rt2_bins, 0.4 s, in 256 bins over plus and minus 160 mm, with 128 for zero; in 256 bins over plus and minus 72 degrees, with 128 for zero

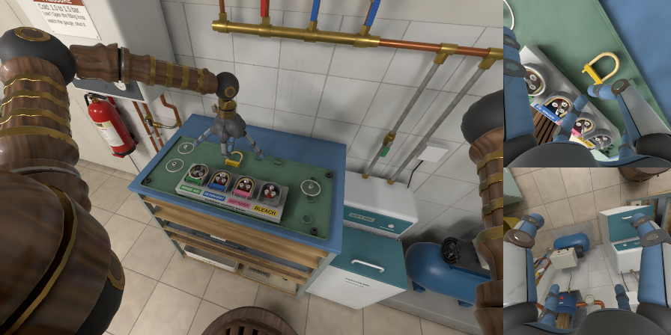R 517 -705 259, 0 0 -100, 84 54 0, 195, tips 0 -110 179, 109 0 179, 0 109 179, -109 0 179. L 669 306 104, -3 3 -100, 99 10 -2, 8, tips 0 15 175, 143 0 161, 0 -12 173, -139 0 163. Base. Camera 113 24 708, 63 21 -75, 32 -95 0

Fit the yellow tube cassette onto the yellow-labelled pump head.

0 128 128 128 128 128 128 0 128 128 128 128 128 128 128 128 128 128 128 128 139 128 101 130 127 119 224 128 139 135 132 128 125 128 111 139 123 128 123 128 128 128
